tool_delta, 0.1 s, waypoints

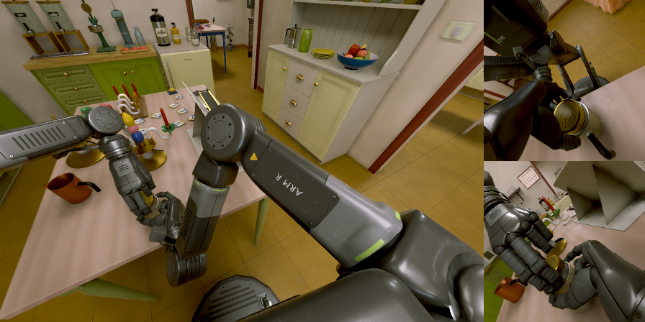R -271 452 238, -93 24 29, 30 0 95, 44, tips 15 6 124, 16 85 126, 6 45 63, -10 43 56, -22 42 50. L -288 419 241, 1 100 -2, -57 2 82, 74, tips 15 -1 124, 24 -89 125, 6 -89 125, -10 -42 60, -22 -40 54. Base. Camera 541, 1 72 69, 100 -1 0

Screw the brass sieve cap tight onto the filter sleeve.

R500500499500500500485t501522499i501480498m500499500r500499500l500500500 L501499500500497396498t500498500i500500500m500500500r500501505l501501505 B500499500
